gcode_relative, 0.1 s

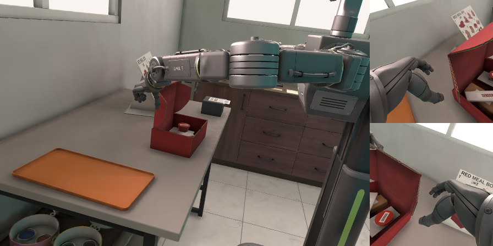R 556 -173 990, 15 41 -90, 96 17 24, 60, tips 12 3 105, 20 76 105, 5 76 105, -8 33 55, -18 32 50. L 606 151 989, -2 -40 -91, -93 34 -13, 59, tips 13 -4 104, 20 -75 106, 5 -75 105, -8 -34 55, -18 -33 49. Base. Camera 281 1012 1261, 21 -92 -34, -96 -26 12

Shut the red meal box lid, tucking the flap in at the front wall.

T1 G91 G1 X6.1 Y0.4 Z-0.7 A0.0 B1.0 C0.5 S60.2
T2 G91 G1 X-0.4 Y-0.2 Z-0.4 A0.0 B0.0 C0.2 S59.6
